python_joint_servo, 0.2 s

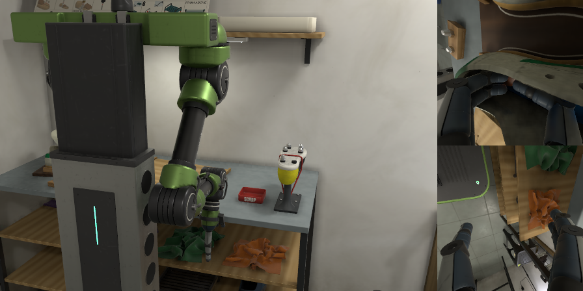R joints 0 -49 136 0 -105 0, 181 -220 769, 37 0 -93, 93 0 37, 126, tips 0 -75 146, 12 74 147, -12 74 147. L joints 32 41 55 4 -85 159, 566 540 844, -46 -9 -88, 87 16 -47, 7, tips 0 13 129, 12 -11 131, -12 -12 131. Torso joints 593. Base. Camera -1051 -589 1498, 92 27 -29, 28 -96 1
right.servo_j([-0.003, -0.852, 2.366, 0.001, -1.829, 0.004])
right.gripper.move(0.126)
right.move_thumb(0.000, -0.075, 0.146)
right.move_index(0.012, 0.074, 0.147)
right.move_middle(-0.012, 0.074, 0.147)
left.servo_j([0.555, 0.719, 0.954, 0.076, -1.478, 2.776])
left.gripper.move(0.007)
left.move_thumb(0.000, 0.013, 0.129)
left.move_index(0.012, -0.011, 0.131)
left.move_middle(-0.012, -0.012, 0.131)
torso.move(0.593)
base.move(0.000, 0.000, 0.000)

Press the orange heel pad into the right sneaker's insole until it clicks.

left.servo_j([0.553, 0.727, 0.956, 0.076, -1.489, 2.779])
left.gripper.move(0.006)
left.move_thumb(0.000, 0.011, 0.129)
left.move_index(0.012, -0.009, 0.131)
left.move_middle(-0.012, -0.009, 0.131)
